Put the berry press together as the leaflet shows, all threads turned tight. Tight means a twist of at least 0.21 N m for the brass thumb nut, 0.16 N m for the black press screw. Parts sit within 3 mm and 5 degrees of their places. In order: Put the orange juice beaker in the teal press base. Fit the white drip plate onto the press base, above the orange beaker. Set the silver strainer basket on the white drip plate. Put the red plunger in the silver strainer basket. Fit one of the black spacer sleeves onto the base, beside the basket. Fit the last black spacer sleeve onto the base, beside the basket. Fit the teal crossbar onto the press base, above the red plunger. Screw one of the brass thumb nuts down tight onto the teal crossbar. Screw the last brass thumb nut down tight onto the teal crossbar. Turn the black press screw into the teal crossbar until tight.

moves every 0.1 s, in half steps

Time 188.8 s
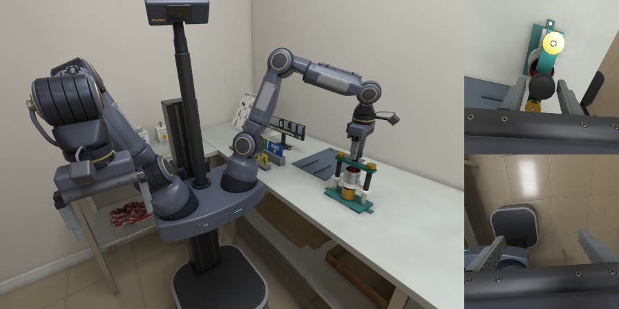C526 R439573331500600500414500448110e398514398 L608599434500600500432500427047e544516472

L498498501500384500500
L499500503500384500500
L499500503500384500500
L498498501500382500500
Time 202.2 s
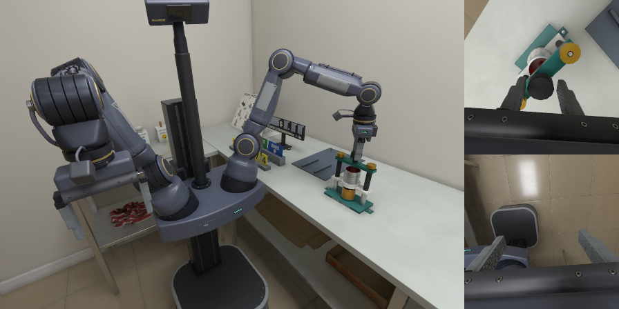C526 R439573331500600500414500448110e398513398 L609600434500600500536500593046e545517474

L498500501500492500500
L498500501500454500500
L498498501500410500500
L498498501500388500500
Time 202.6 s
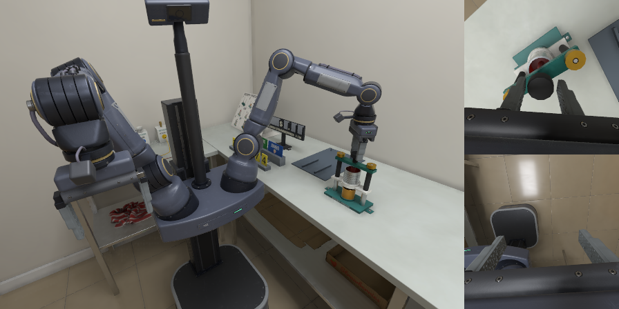C526 R439573331500600500414500448110e398514398 L609600434500600500504500600046e546517474

L497498502500384500500
L497498502502382499500
L498498501502382499500
L498498501500382500500
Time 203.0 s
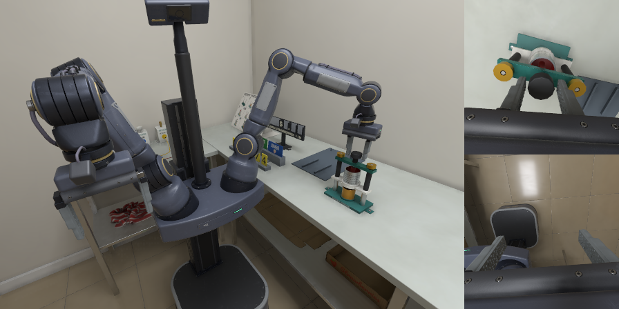C526 R439573331500600500414500448110e398514398 L608600434500600500428500569046e545517473

L498498501500384500500
L498498501500382500500
L498500501500384500500
L499500503500382500500
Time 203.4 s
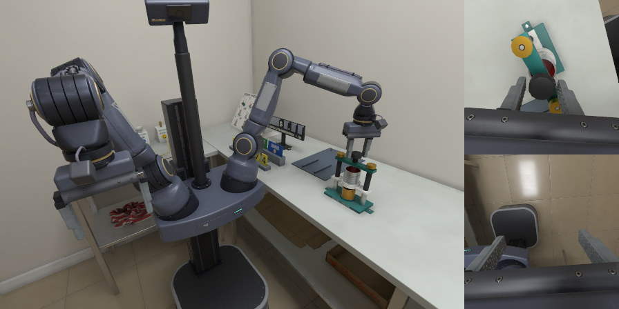C526 R439573331500600500414500448110e398514398 L609600434500600500400500492046e545517472

L498498501500384500500
L498498501500382500500
L497498502499382498500
L498498504500386500500
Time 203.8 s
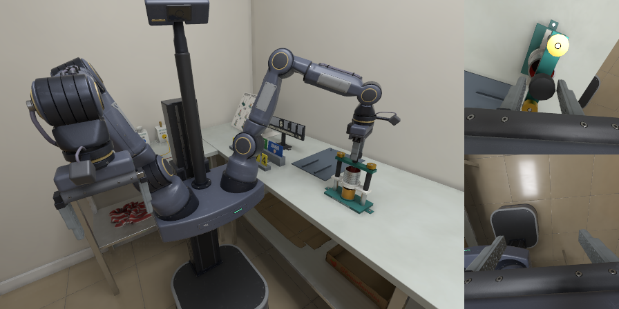C526 R439573331500600500414500448110e398514398 L609600434500600500440500420046e544516472

L498498501500386500500
L498500501500384500500
L498500501500384500500
L499498503500382500500
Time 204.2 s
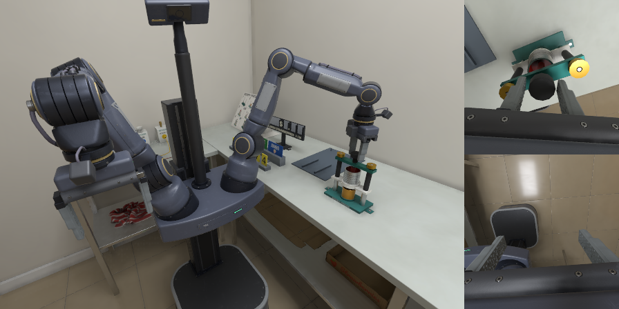C526 R439573331500600500414500448110e398514398 L608600434500600500518500402046e544516471

L499498503500382500500
L498498501500382500500
L498498501500386500500
L498498501500384500500
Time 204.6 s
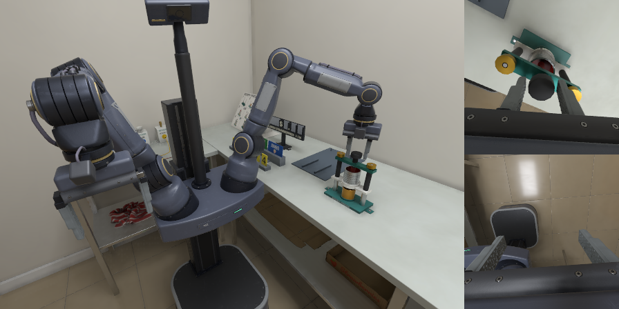C526 R439573331500600500414500448110e398514398 L609600434500600500580500440046e544516470

L498498501499384498500
L498498504499384498500
L497498502500384500500
L498498501500384500500
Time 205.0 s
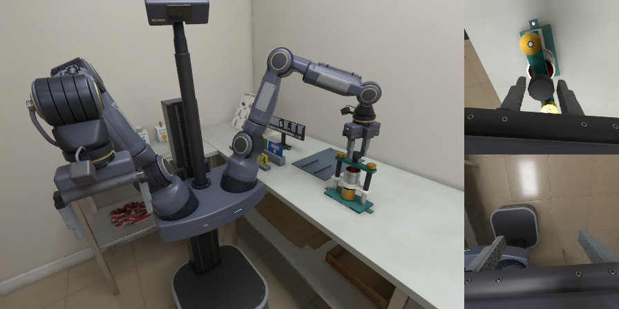C526 R439573331500600500414500448110e398514398 L608600434500600500598500520046e543516470

L500500500500392500487
L499500503500432500500
L499498503500472500500
hold
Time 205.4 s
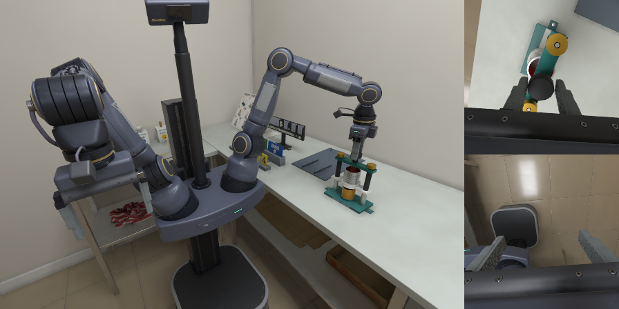C526 R439573331500600500414500448110e398514398 L609600434500600500568500573041e543516469

L499498503
hold
L499498503500500500496
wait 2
L499498503500548500500
L499498503499594498500
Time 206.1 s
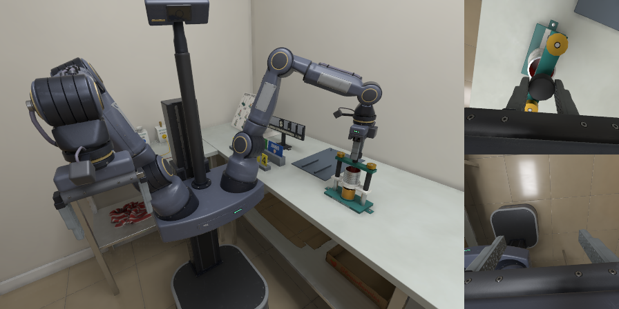C526 R439573331500600500414500448110e398514398 L608600434499600500576500565036e543516469

L499498503499616498500
L499498503500614500500e503502510
L499498503502618499500
L499498503500618500500
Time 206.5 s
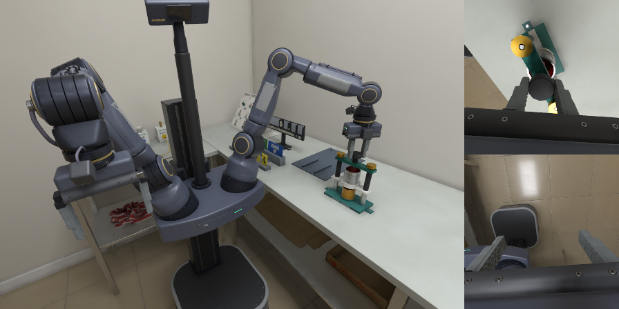C526 R439573331500600500414500448110e398513398 L608600434500600500599500488036e544516471

L499498503500618500500
L499498503499618498500
L499498503500616500500
L499498503500618500500
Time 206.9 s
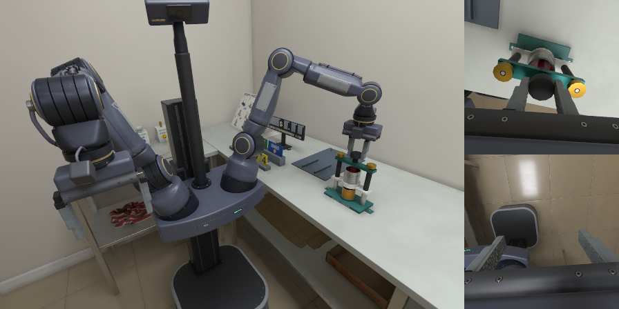C526 R439573331500600500414500448110e398513398 L608600434500600500565500424036e544516471

L499498503499614498500
L499498503499616498500
L499498503500616500500
L499498503500618500500
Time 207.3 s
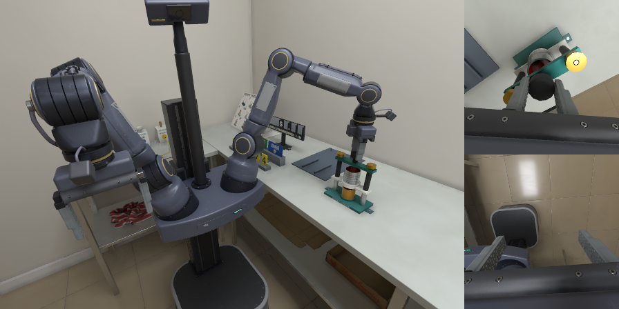C526 R439573331500600500414500448110e398513398 L608600434500600500477500403036e545516471

L499498503500618500500
L499498503500616500500
L498498504500616500500
L498498504500618500500
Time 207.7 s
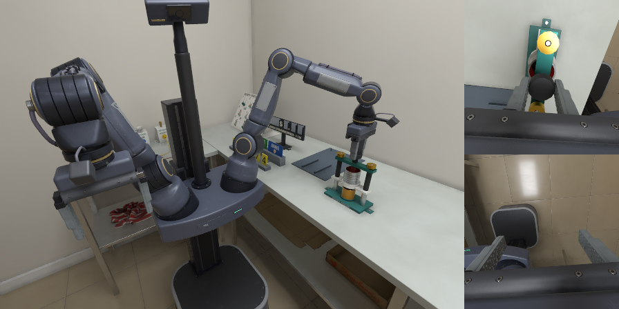C526 R439573331500600500414500448110e398513398 L608600434500600500411500453036e545517472

L499498503500616500500
L499498503500616500500
L499498503500616500500
L499498503500618500500
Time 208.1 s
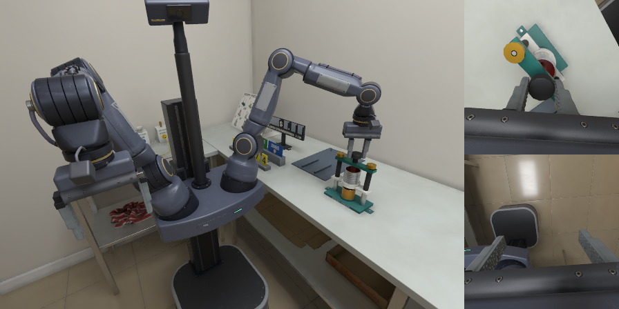C526 R439573331500600500414500448110e398513398 L608600434500600500406500535036e545517473

L499498503500616500500
L499498503500618500500
L499498503500616500500
L499498503502618499500
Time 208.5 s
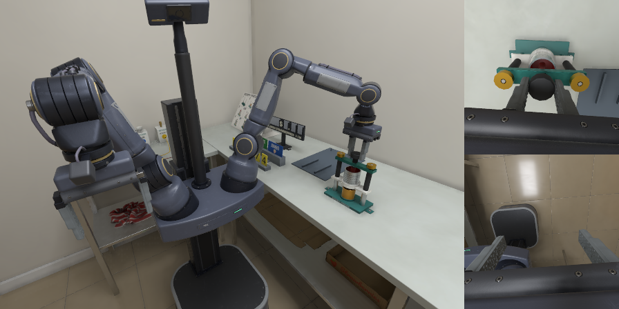C526 R439573331500600500414500448110e398513398 L608600434500600500463500593036e545517473

L499498503502618499500
L499498503500608500500
L499498503500568500500
L499498503500526500500
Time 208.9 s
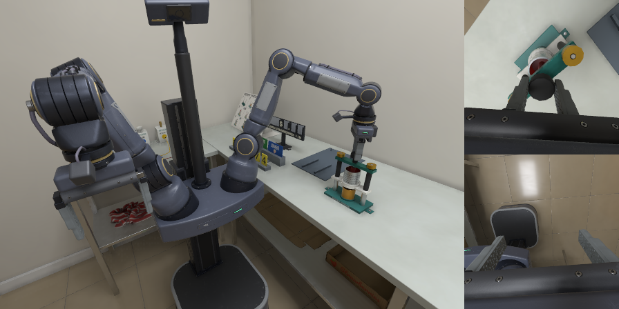C526 R439573331500600500414500448110e398513398 L608600434500600500533500594036e545517473

hold
hold
L499498503500500500510
hold
hold
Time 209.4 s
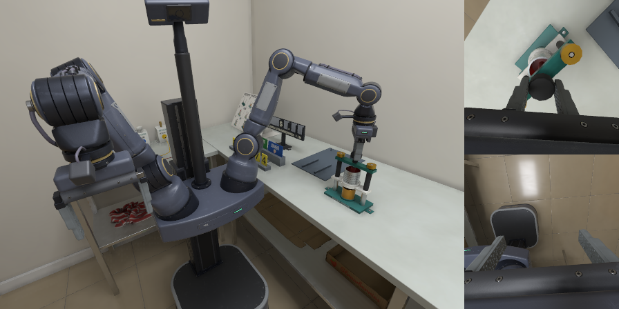C526 R439573331500600500414500448110e398513398 L608600434500600500535500594040e546517473

hold
L498498501500492500500
L498498501500454500500
L498498501500412500500
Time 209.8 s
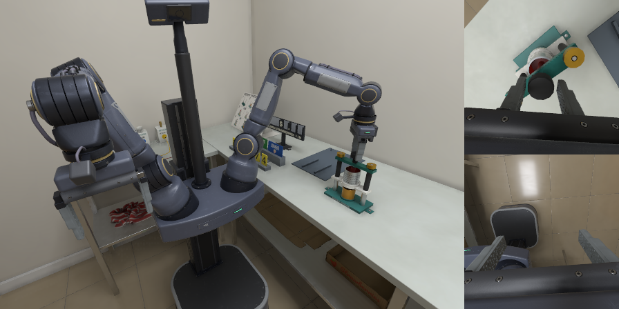C526 R439573331500600500414500448110e398513398 L609600434499600500515500599046e546517473

L498498501502392499500
L498498501502386499500
L497500502500384500500
L497500502499384498500
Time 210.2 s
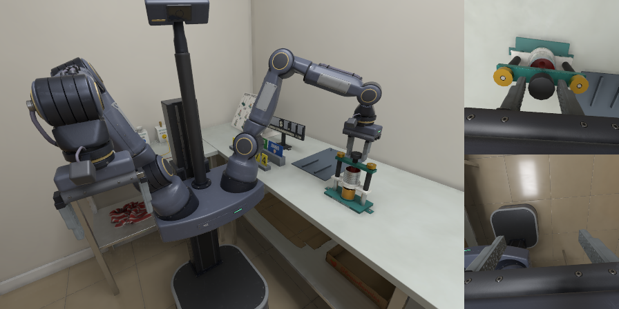C526 R439573331500600500414500448110e398513398 L608600434500600500438500578046e545517473

L498498501500384500500
L498498501500386500500
L499498503500386500500
L498498501500386500500
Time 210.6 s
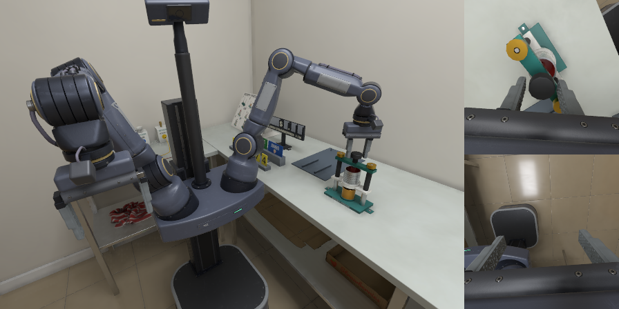C526 R439573331500600500414500448110e398513398 L609600434500600500400500507046e545517472

L498498501500386500500
L498500501500386500500
L498498504500386500500
L497498502500384500500
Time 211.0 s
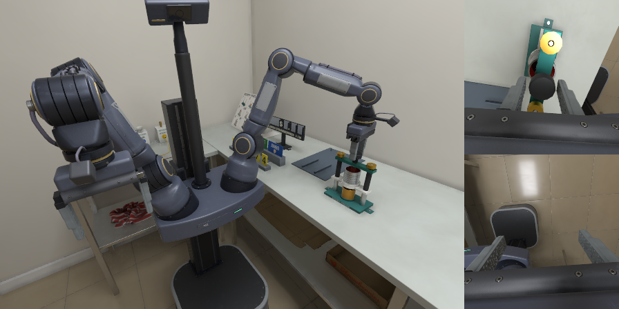C526 R439573331500600500414500448110e398513398 L608600434500600500427500431046e544516471

L498498501500384500500e502500503
L498500501500394500486
L499500503500434500500
L498498501500476500500
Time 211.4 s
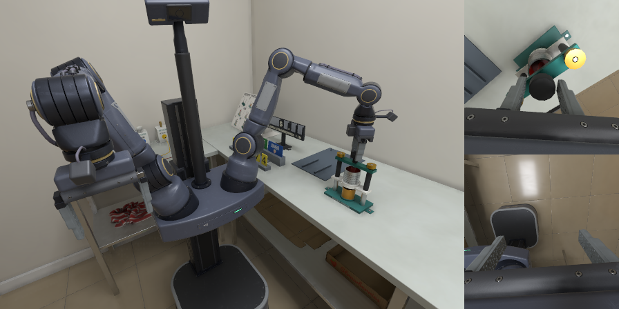C526 R439573331500600500414500448110e398513398 L608600434500600500478500402046e545516472

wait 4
L499498503500500500495
hold
hold
L499498503499548498500
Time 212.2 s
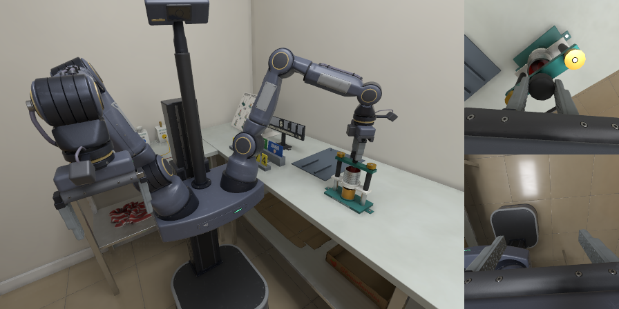C526 R439573331500600500414500448110e398513398 L608600434500600500480500402036e545516471

L498498504499596498500
L499498503500616500500
L499498503500618500500
L499498503500622500500
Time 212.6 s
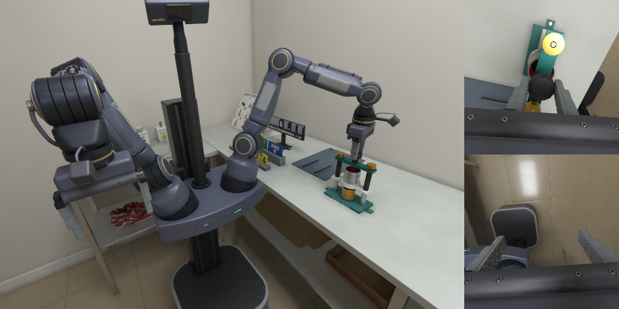C526 R439573331500600500414500448110e398513398 L608600434500600500418500443036e545517472

L499498503500618500500
L499498503500620500500
L499498503500620500500
L499498503500620500500
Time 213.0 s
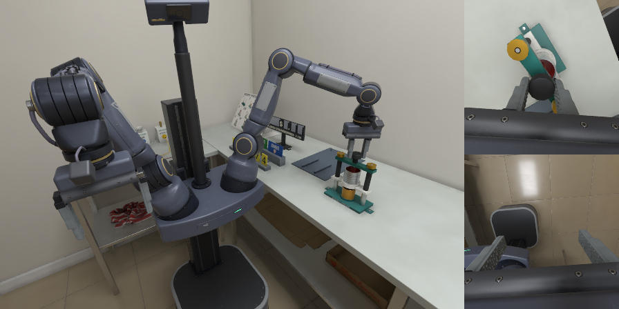C526 R439573331500600500414500448110e398513398 L608600434500600500401500514036e545517473

L499498503500622500500
L499498503500622500500
L498498501500614500500
L498500501500578500500
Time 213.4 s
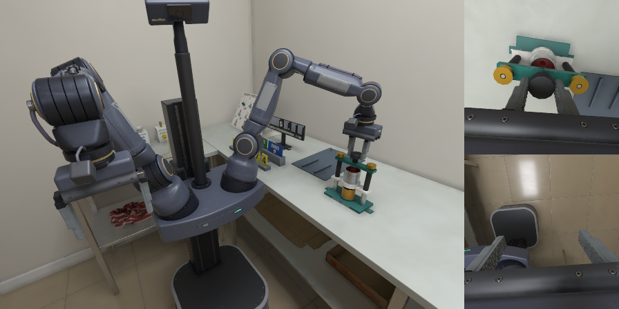C526 R439573331500600500414500448110e398513398 L609600434500600500452500588038e545517473

L497500502500534500500
hold
hold
L497500502500502500510
hold
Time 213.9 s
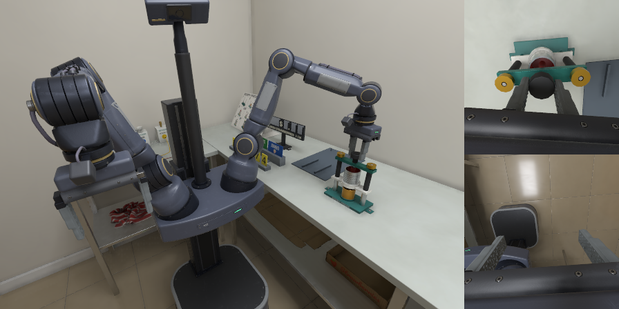C526 R439573331500600500414500448110e398513398 L609600434500600500465500594036e545517473

hold
hold
hold
hold
L498474501
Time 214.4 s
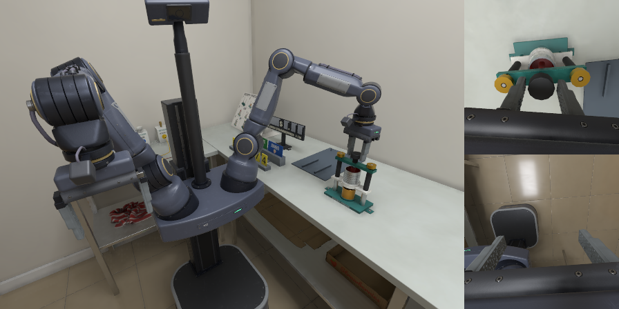C526 R439573331500600500414500448110e398513398 L609600434500600500466500594047e545517473

L497446502
L481422507
L460414514
L422432524
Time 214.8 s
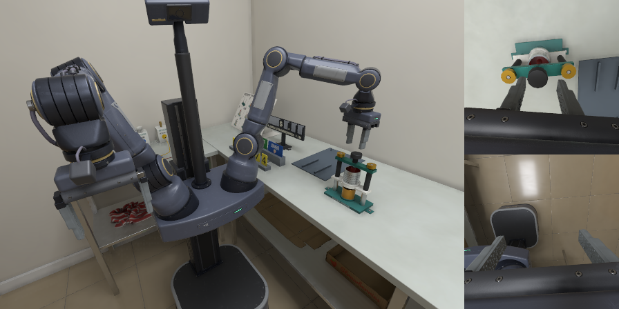C526 R439573331500600500414500448110e398513398 L606589435500600500466500594047e539515476

L393458531
L400478530
L427488521
L463496512
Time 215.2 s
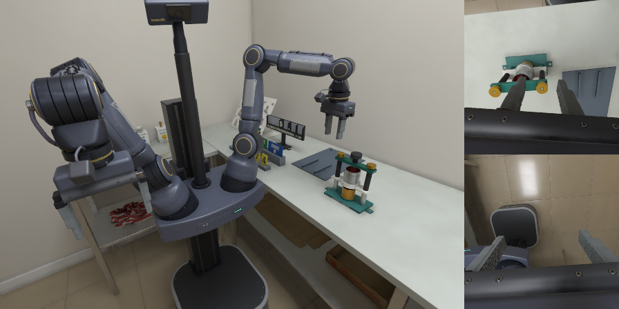C526 R438573331500600500414500448110e398513398 L586580440501600500465500594047e521512484

hold
hold
hold
hold
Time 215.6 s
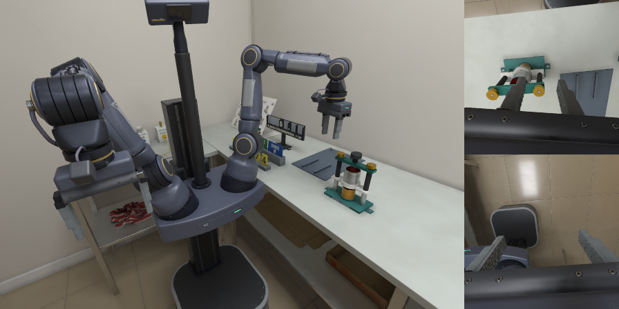C526 R439573331500600500414500448110e398513398 L585580441500600500466500594047e520512485

hold
hold
hold
hold
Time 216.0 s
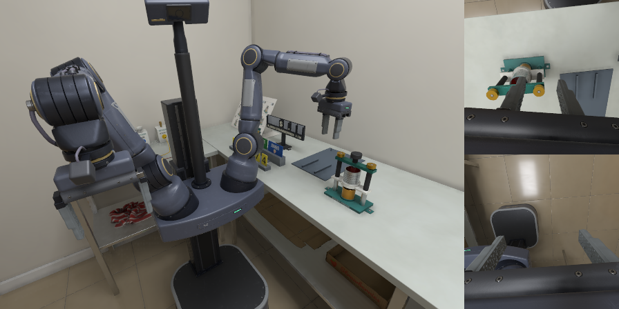C526 R439573331500600500414500448110e398513398 L585580441500600500466500594047e520512485

hold
hold
hold
hold
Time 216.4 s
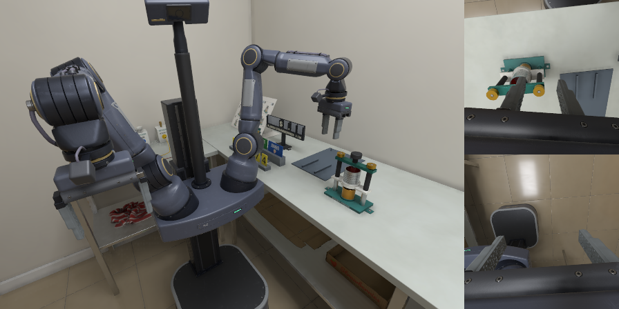C526 R439573331500600500414500448110e398513398 L585580441500600500466500594047e520512485

done
